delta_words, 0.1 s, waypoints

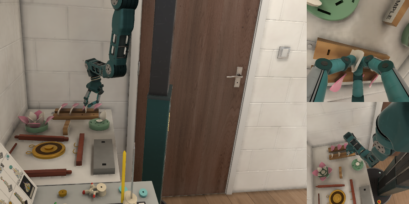R -355 600 1604, -37 92 -15, -92 -38 -5, 0, tips 0 -13 151, 5 3 150, -5 3 151. Base. Camera 699, 2 33 94, 100 -7 0

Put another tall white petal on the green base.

R right 44 up 16 near 39 tipaway 1 cw 12 tipleft 1 open 41t500531478i466480464m535479462 B500500500
